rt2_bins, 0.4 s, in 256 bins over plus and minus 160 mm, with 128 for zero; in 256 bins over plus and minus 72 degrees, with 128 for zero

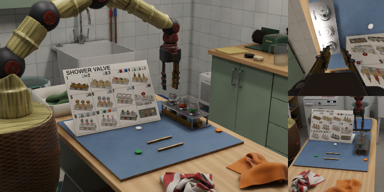R 787 121 173, 1 0 -100, -100 2 -1, 43. Base. Camera -146 -1507 755, 42 85 -32, 90 -44 1

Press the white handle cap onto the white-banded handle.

0 59 100 136 128 127 125 172 128 128 128
